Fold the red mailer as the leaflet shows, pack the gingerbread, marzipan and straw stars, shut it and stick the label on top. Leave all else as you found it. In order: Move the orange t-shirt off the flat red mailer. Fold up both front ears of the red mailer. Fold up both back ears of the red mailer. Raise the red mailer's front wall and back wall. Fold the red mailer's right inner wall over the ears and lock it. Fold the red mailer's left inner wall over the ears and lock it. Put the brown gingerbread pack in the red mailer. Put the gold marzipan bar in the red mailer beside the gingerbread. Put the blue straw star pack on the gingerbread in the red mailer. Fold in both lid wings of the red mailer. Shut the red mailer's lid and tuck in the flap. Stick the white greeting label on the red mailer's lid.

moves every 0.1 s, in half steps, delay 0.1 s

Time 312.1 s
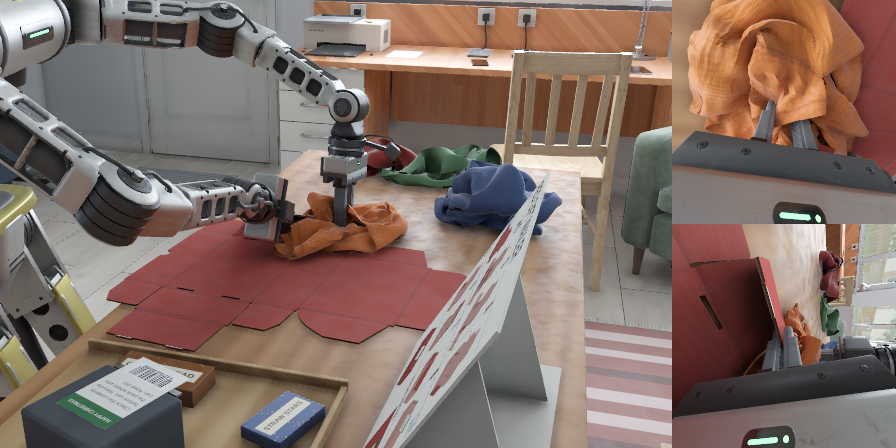C520 R473622594531545584515411543002e427578485 L498626595496599487465487407019e440541627

L500500500500500500491
L500502500500500500492
L500502500500500500493
L500502500499500502493
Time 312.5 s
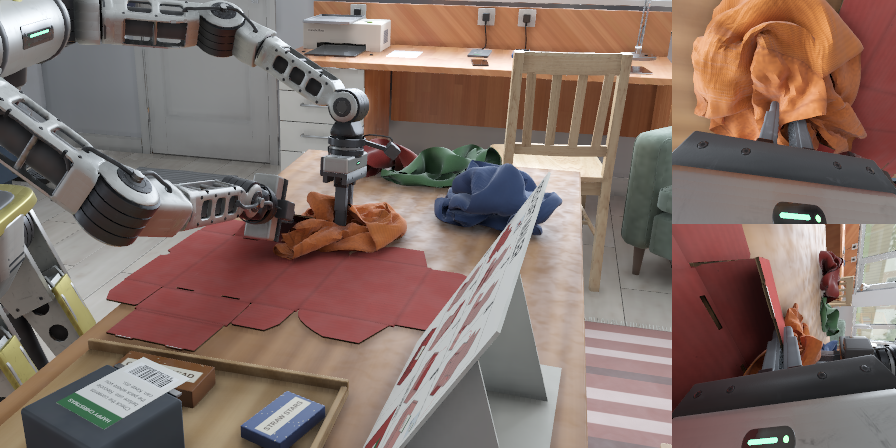C520 R473622594531545584515411543002e427578485 L498626595496599487465487407014e440541627

L500502500499500502493
L500502500500500500493
hold
hold
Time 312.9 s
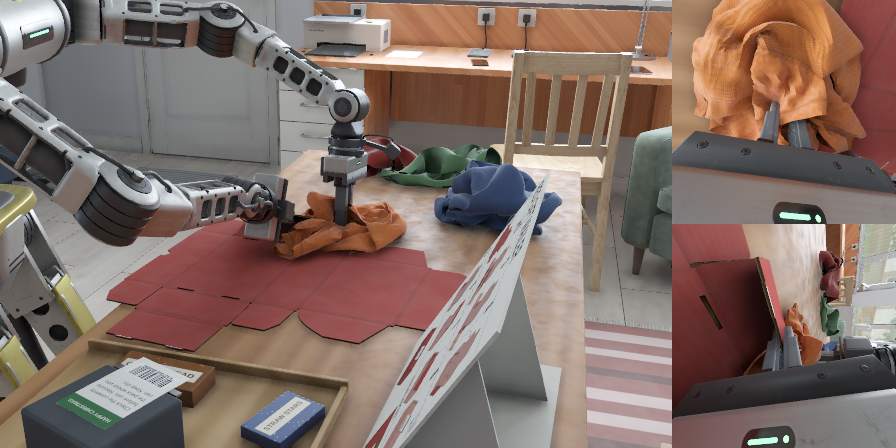C520 R473622594531545584515411543002e427578485 L498626595496599487465486407013e440541627

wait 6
L506502499498500499500
L511502498499500497500
L512502496498500496500
L515500495498500496500
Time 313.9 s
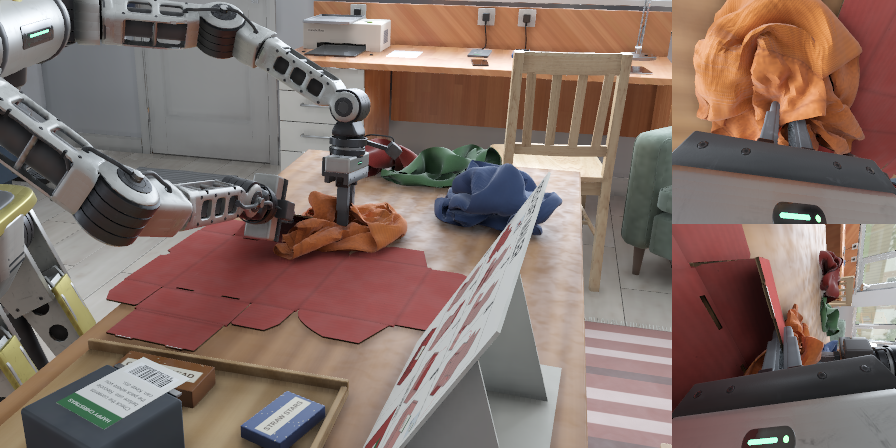C520 R473622594531545584515411543002e427578485 L499626595497599487465486407013e440542627

L514500497498498496500
L514500497499500494500
L513502499499500494500
L514502497
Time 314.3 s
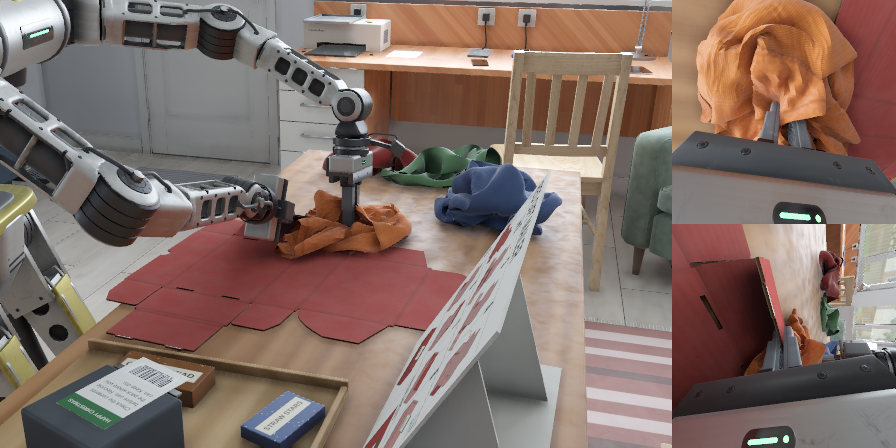C520 R473622594531545584515411543002e427579485 L502626594500599485465486408013e441542626

L514500497499500497500
L514500497499500494500
L514500497499498494500
L514500497498498496500
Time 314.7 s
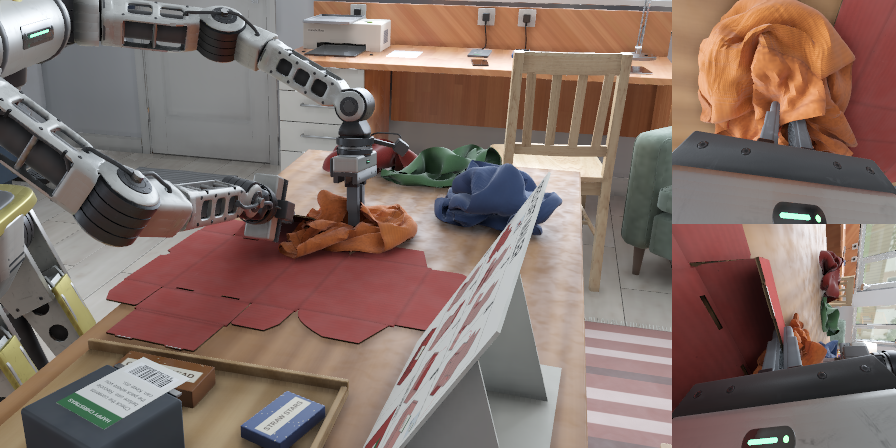C520 R473622594531545584515411543002e427579485 L505626594503599484465486407013e441543625

L515500495498500496500
L514500497499500494500e503496492
L512500496499500494500
L514500497
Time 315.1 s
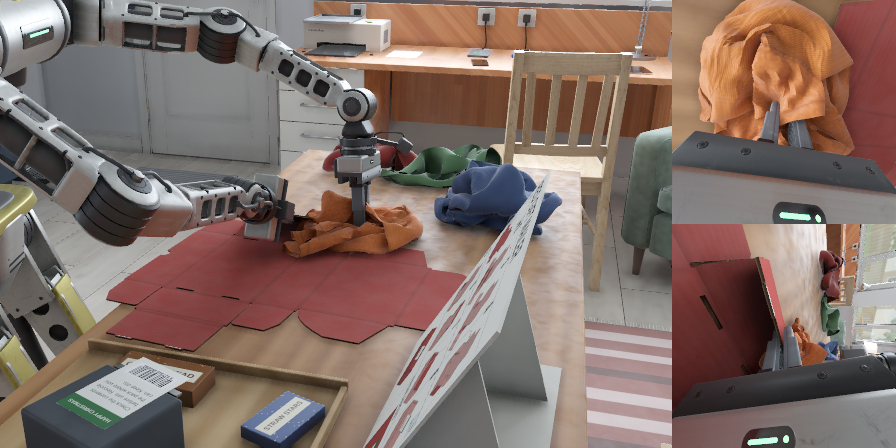C520 R473622594531545584515411543002e427578485 L507625593506598483465486407013e441543623

L514502497498500496500
L514500497499500494500
L513500499499498494500
L514500497
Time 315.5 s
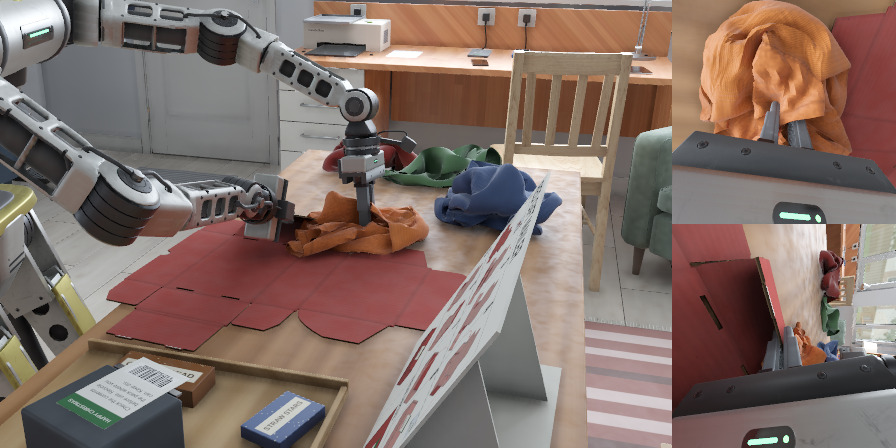C520 R473622594531545584515411543002e427578485 L510625592509598482465486407013e441544622

L514500497498500496500
L514500497499500494500
L514500497499500494500
L514500497498500496500
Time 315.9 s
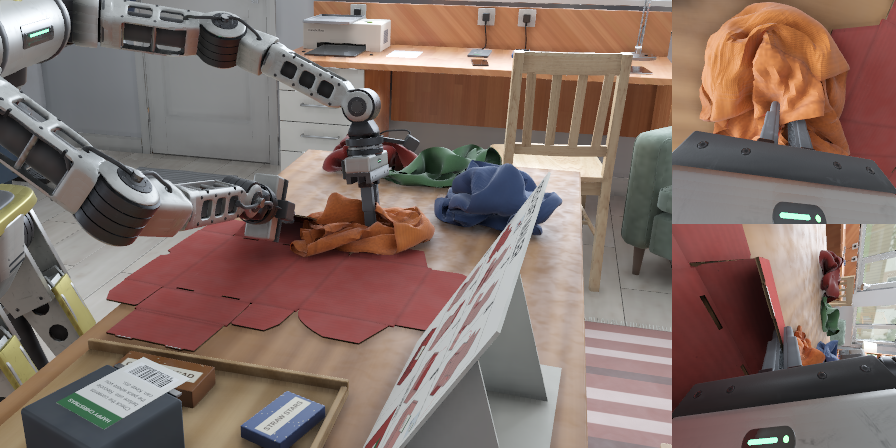C520 R473622594531545584515411543002e427578485 L513625592511598481465486407013e442545620

L514500497498500496500
L514500497499498494500
L515498495
L516498498499500494500
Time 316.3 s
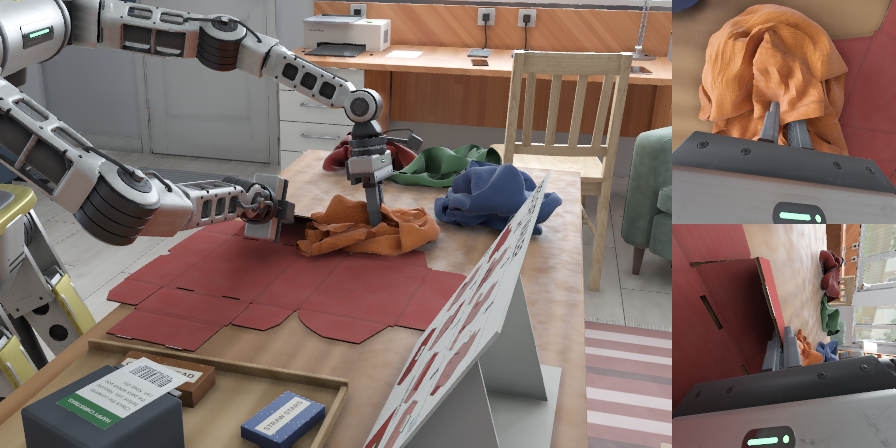C520 R473622594531545584515411543002e427578485 L515625591514597480465486407013e442546618

L516500498499500494500
L514500500499500494500
L516498498499500494500
L514498500
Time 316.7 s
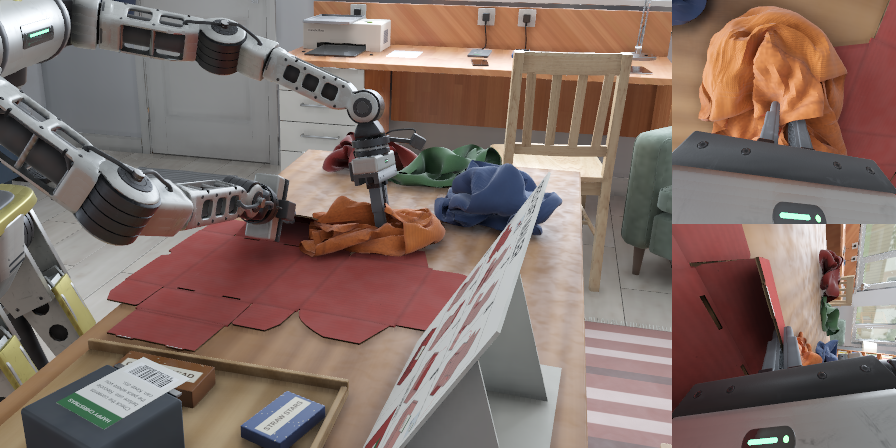C520 R474622594531545584515411543002e427578485 L517625590516596479465486408013e442548616

L510498499
R496506499 L507498500499498497500
hold
hold
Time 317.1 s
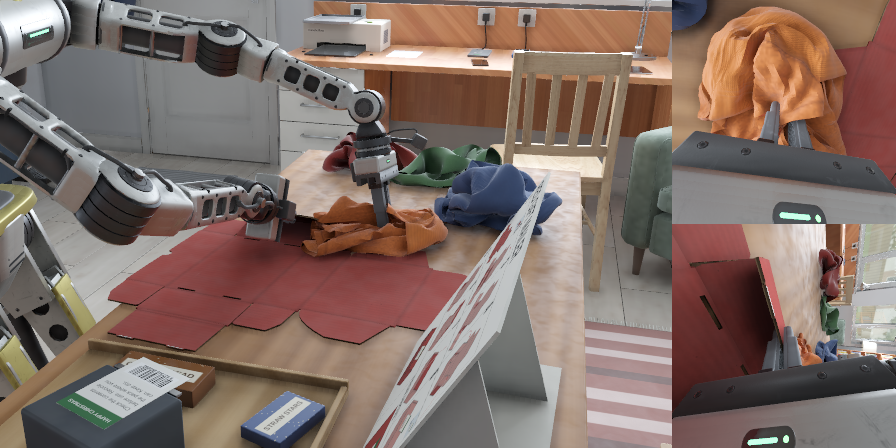C520 R474622594531545584515411543002e427578485 L518625590517596479465486407013e442548615

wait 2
R492506502
R486506503
R482508505
R482506505
R481506507
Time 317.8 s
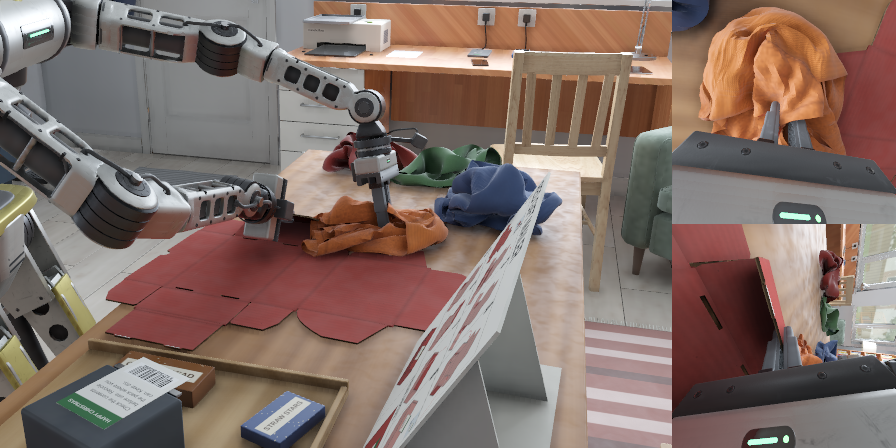C520 R473622594532545583515411543002e426580485 L518625590517596479465486407013e442548615

R488506504
R488506504
R487504506
R487504506
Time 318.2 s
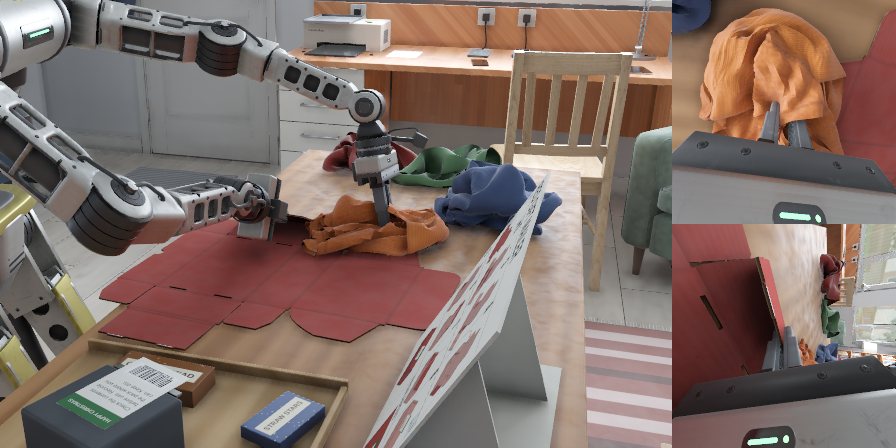C520 R470622595531545584515411543002e424582485 L519625590518596479465486407013e442548615

R485504505
R485504505
R485506505
R487506506
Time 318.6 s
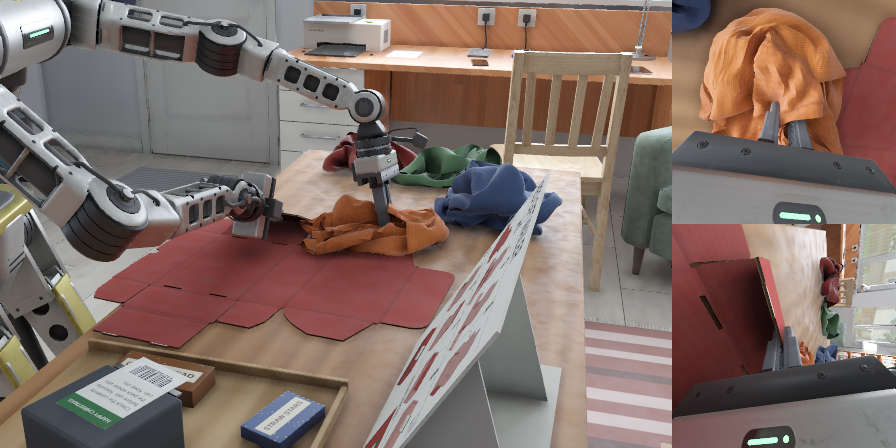C520 R468622596531545584515411543002e422584485 L519625590518596479465486407013e442548615

R487506506
R485506505
R482506505
R484506506
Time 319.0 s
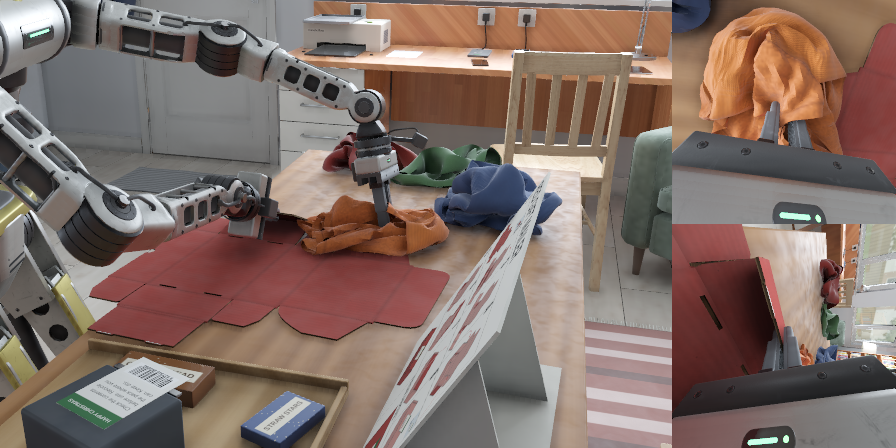C520 R466622596532545583515411543002e420586485 L519625590518596479465486407013e442548615

R484506506
R481506507
R481506507
hold
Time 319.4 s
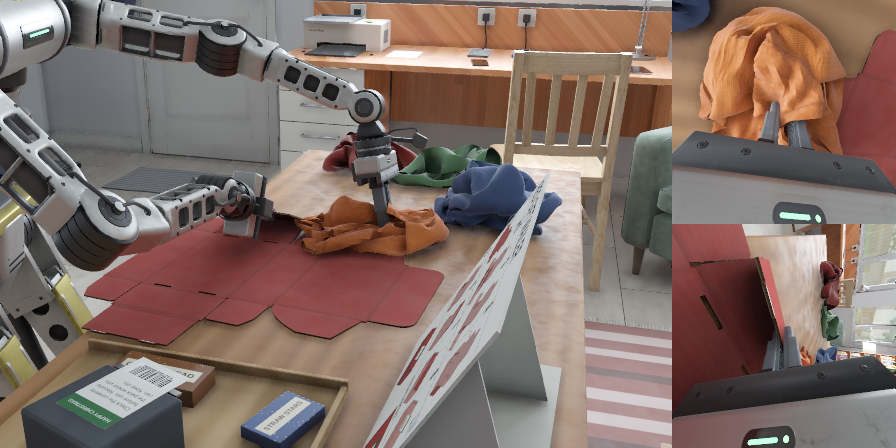C520 R464622597532545583515411543002e418588485 L518625590518596479465486407013e442548615

hold
hold
R489506505
R485506505
R481506507
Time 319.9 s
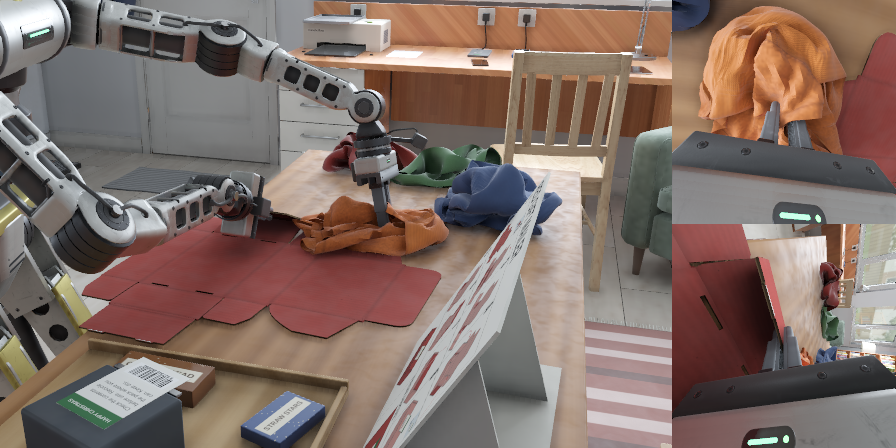C520 R463622598532545583515411543002e418588486 L518625590517596479465486407013e442548615

R478506507
R477504509
R477504509
R477506509
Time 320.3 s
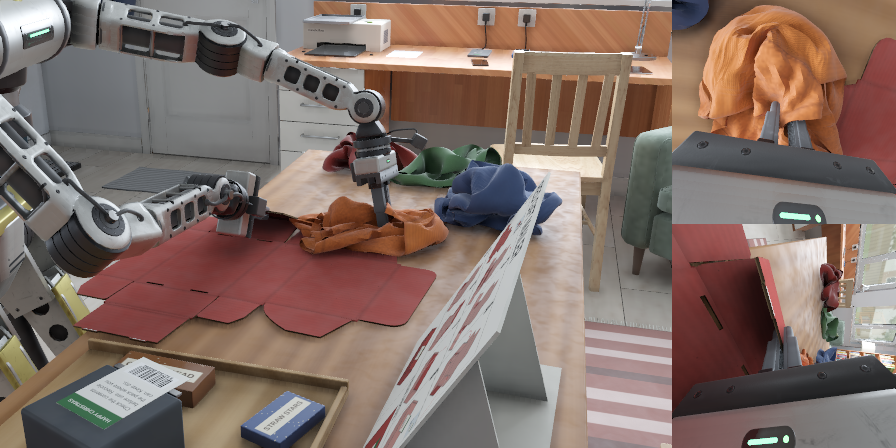C520 R461622598533545583515411543002e416590486 L518625590517596479465486407013e442548615

R475506510
R473506511
R473506511
R472506510
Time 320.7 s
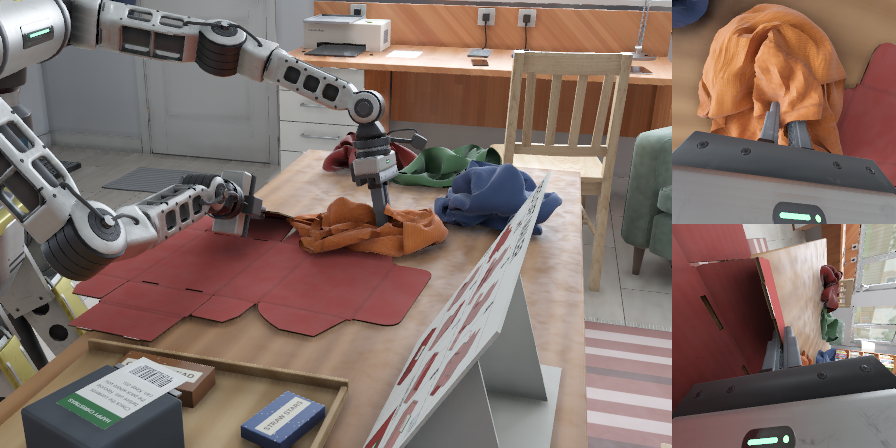C520 R459622599533545583514411543002e414591486 L518625590517596479465486407013e442548615

R471506512
R471504512
R468504512
R468506512
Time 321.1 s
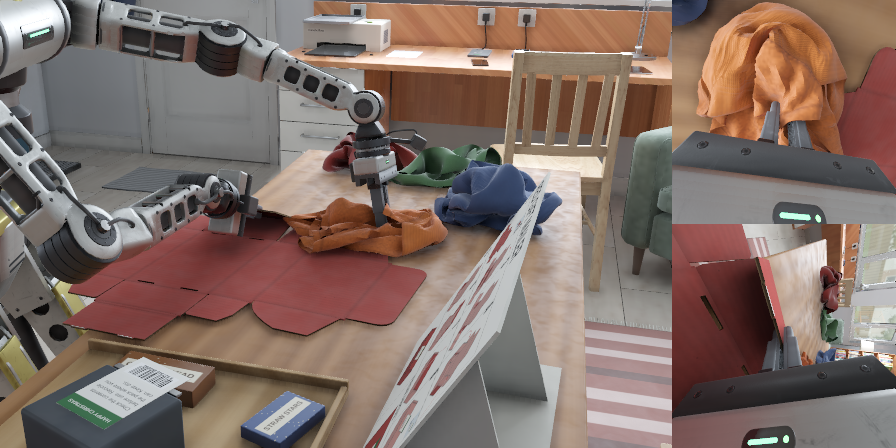C520 R458622600534545582514411543002e413593487 L517625590516597479465486407013e442548615

R471506512
hold
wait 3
L514494500
L515492503499496494500
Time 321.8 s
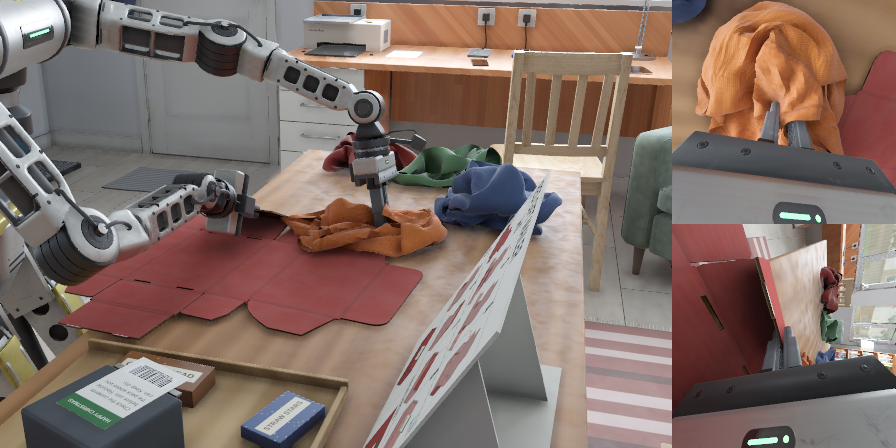C520 R457622600535545582514411543002e411594488 L517625591516597480465486407013e442548616

L516492508499494494500
L518492509500492493500
L518490512498492492500
L518490512497492493500
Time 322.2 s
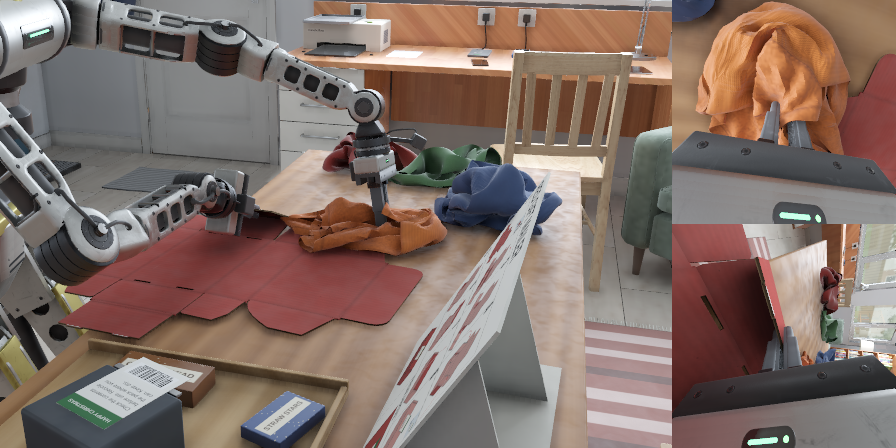C520 R456622600535545582514411543002e411594488 L517625592516597480468486406013e442548616

L518490512499492494500
L518490509500492493500
L518488509500492493500
L518490512499492494500
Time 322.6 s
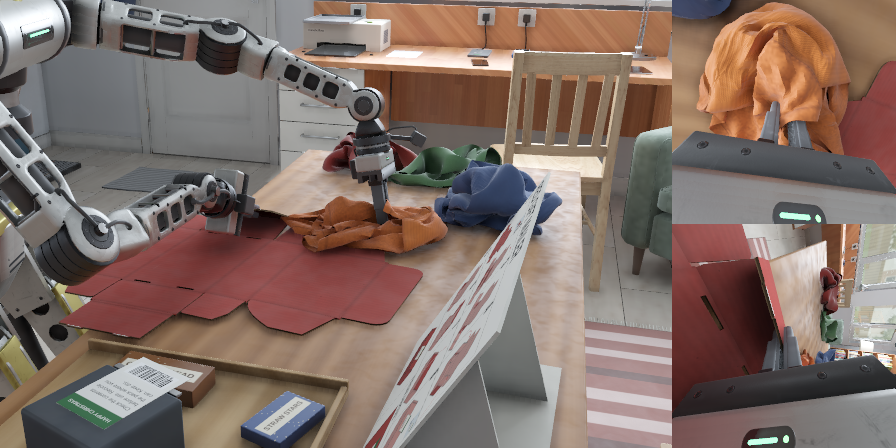C520 R456622600534545582514411543002e411594488 L518625594517597481473486405013e442547618

L518490512499492494500
L517490511498490492500
L518488512498490492500
L517488514500492493500
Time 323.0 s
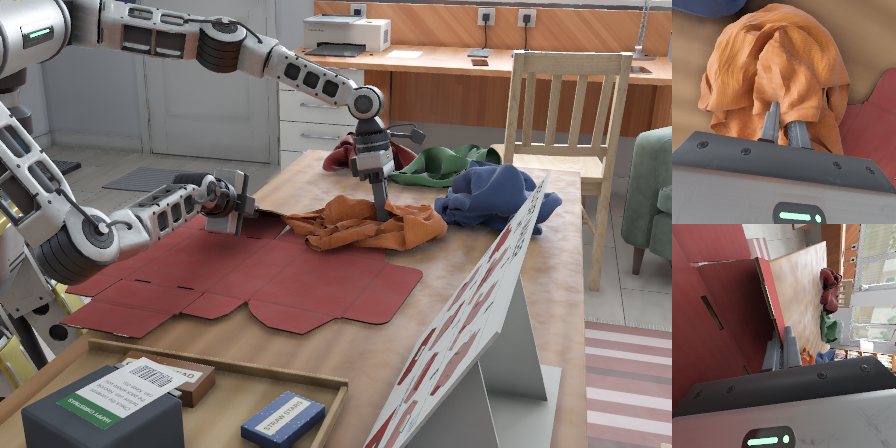C520 R456622600534545583514411543002e411594488 L518624597518597482478486404013e441547620

L517490514500492493500
L517490514500492493500
L517490514500492493500
L519488515500490493500
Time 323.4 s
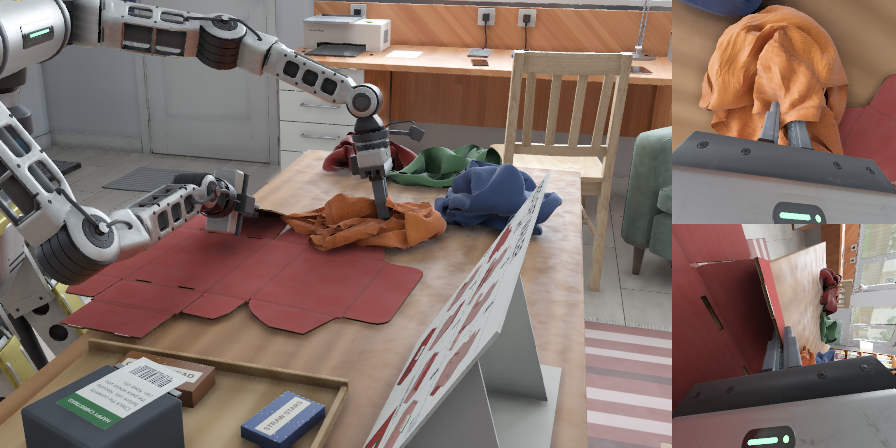C520 R456622600534545583514411543002e412594488 L518624599519597483482486403013e441546621

L518488517500490493500
L518488517500490493500
L518488517500492493500
L517488514500492493500
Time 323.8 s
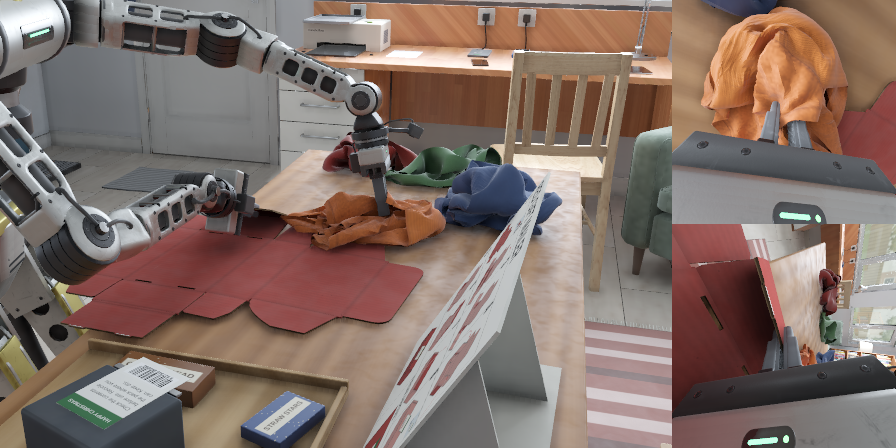C520 R456621601534544583513410542002e412593488 L518623602520597484488486402013e441545623

L516488515500492493500
L518488517500490493500
L517488518500490493500e502486504
L518488517500492493500e501488503
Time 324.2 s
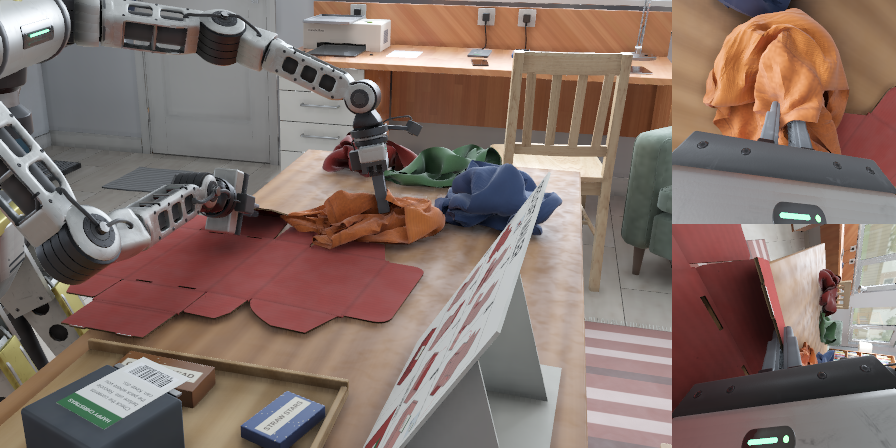C520 R456621601534544583513410542002e412593488 L518623604520597485493486401013e441545625

R479510503 L518488517500492493500
L517488518500490493500
L517488518501490491500
L517488518502490494500
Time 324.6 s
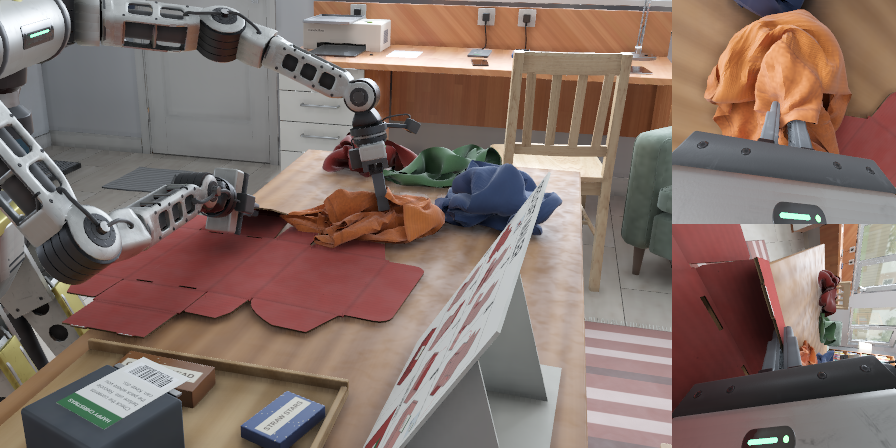C520 R456621601533544583513410542002e412593488 L518622606521597485497486401013e440543626

L517488518502490494500
L515488517500490493500
L516488520501492491500
L516488520501492491500
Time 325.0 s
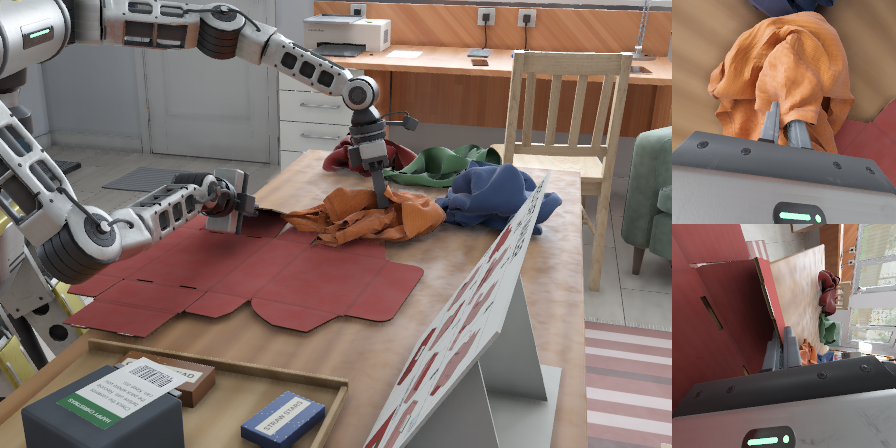C520 R456621601533544583513410542002e412593488 L518622608522597487503486401013e440542628

L516488520500490493500
L516486520502490494500
L516486520502492494500
L520488518501492491500
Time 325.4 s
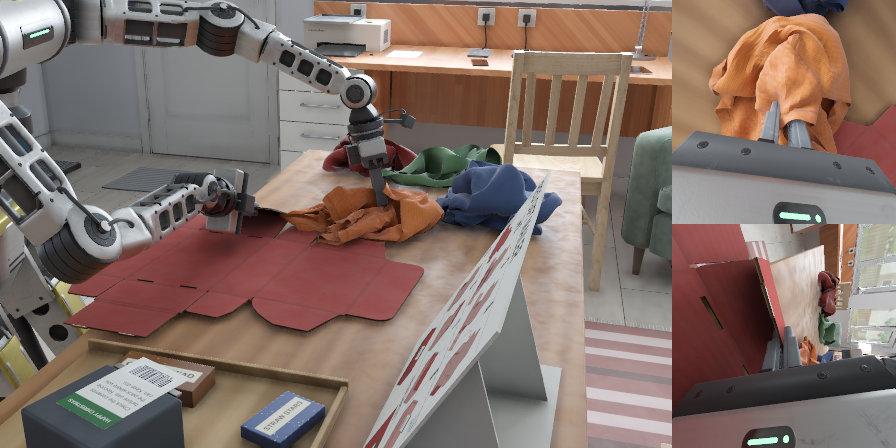C520 R456621601533544584513410542002e412593488 L517621611522597488508486401012e439541630

L526488515
L530488513
L531488511
L531488511503498492500
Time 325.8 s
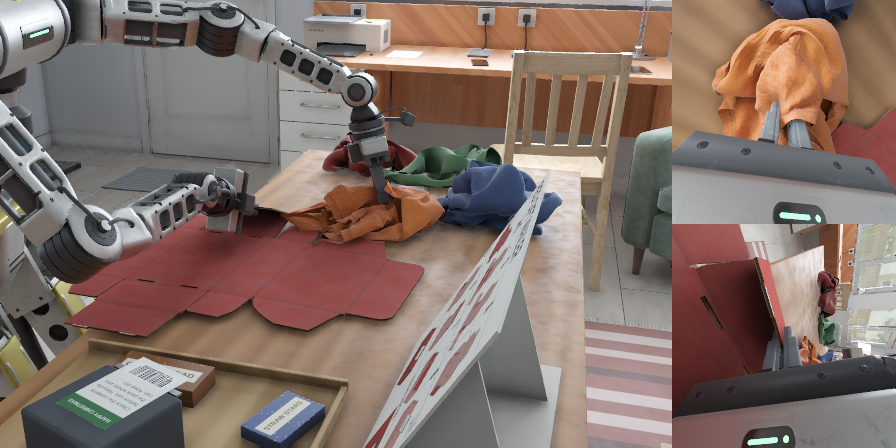C520 R456621601533543584513410542002e412593488 L518621612522597488510486402012e440542629

L533486512
L534486513
L536486514
L536486514
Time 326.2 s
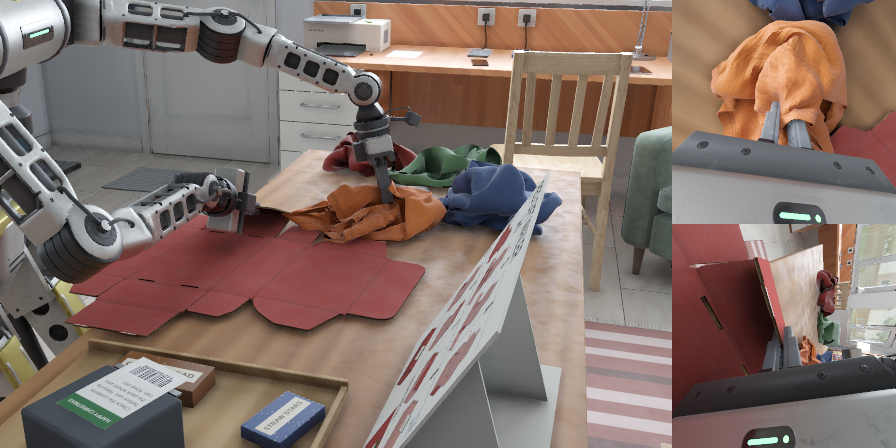C520 R457621601534543584512410541002e412593488 L520621612521597489510486401012e441544625

L536486514
L521494509
L511502502e504524454
Le501520462
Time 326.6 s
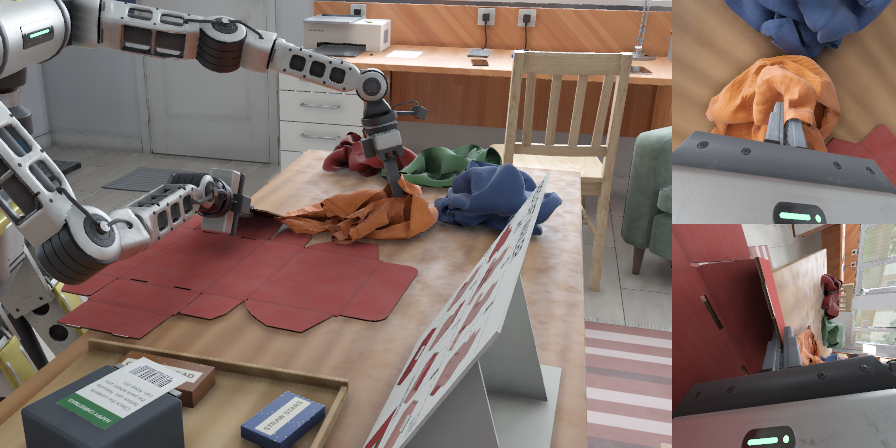C520 R454622601531545584515411543002e412593488 L525619615525596489510486401004e442547618

hold
hold
hold
hold
hold
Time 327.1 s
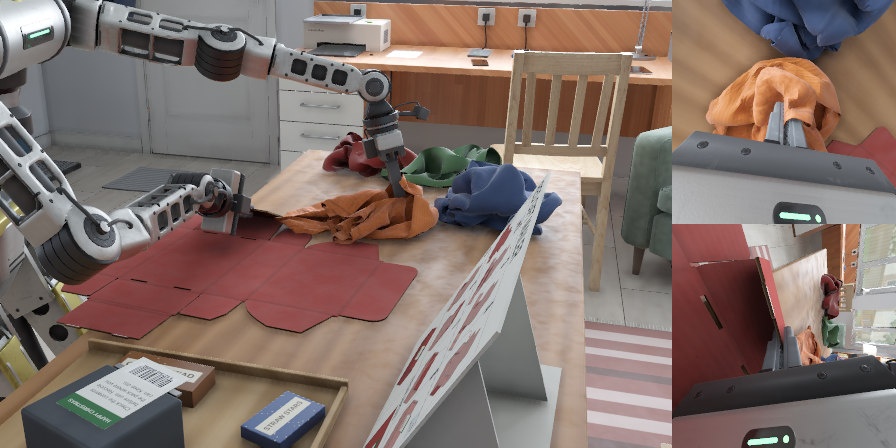C520 R454622601531545584515411543002e412593488 L526619615526596490510487401004e442550613

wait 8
L494504506500500500536e498480544
L482510510
L473514511
L477512506
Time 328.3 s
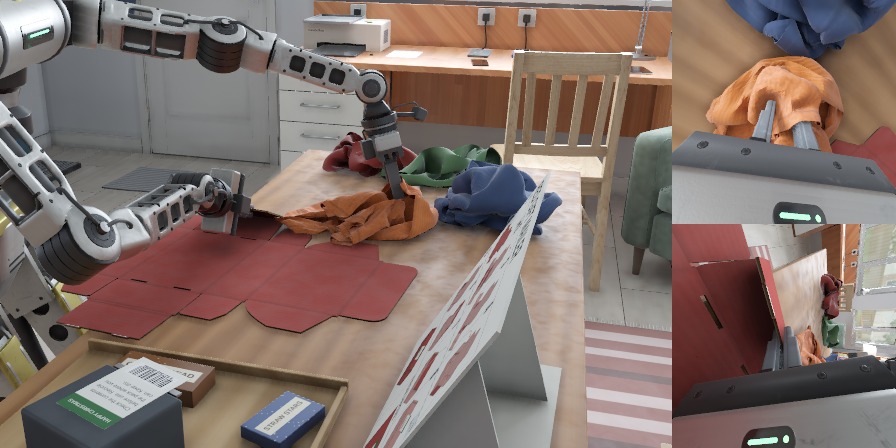C520 R454622601531545584515411543002e412593487 L524620616526596490510487401039e441546622

L489506502
R504504498 L493488500499504502507
R509504494498498499500 L492460495498512506500
R519504489 L487438494498518511507
